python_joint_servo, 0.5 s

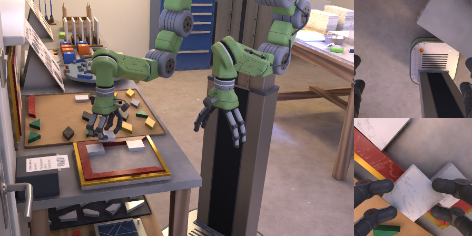R joints -7 1 22 86 125 140 119, 479 -148 55, 0 -1 -100, 97 25 -1, 42, tips 19 -29 132, 18 29 131, -18 29 131, -18 -28 131. L joints 2 -58 78 90 124 143 -148, 330 205 137, 0 0 -100, 0 -100 0, 126, tips 18 74 147, 18 -74 147, -18 -74 147, -18 74 147. Torso joints 815. Base. Camera 1304 841 682, -71 -59 -40, -65 76 5
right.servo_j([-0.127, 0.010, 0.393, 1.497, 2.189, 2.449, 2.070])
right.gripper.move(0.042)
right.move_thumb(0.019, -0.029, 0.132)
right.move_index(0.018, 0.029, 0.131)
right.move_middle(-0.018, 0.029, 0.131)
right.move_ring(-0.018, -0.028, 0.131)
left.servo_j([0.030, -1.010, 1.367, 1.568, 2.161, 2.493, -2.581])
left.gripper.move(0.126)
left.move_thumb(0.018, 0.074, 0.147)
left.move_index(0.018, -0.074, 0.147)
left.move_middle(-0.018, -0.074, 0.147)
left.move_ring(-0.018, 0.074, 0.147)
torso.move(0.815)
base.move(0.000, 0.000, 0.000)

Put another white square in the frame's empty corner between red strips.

right.servo_j([-0.273, 0.448, 0.180, 1.133, 2.370, 2.197, 2.403])
right.gripper.move(0.027)
right.move_thumb(0.018, -0.018, 0.127)
right.move_index(0.018, 0.014, 0.125)
right.move_middle(-0.018, 0.014, 0.124)
right.move_ring(-0.018, -0.014, 0.125)
left.servo_j([0.031, -1.012, 1.367, 1.571, 2.163, 2.493, -2.581])
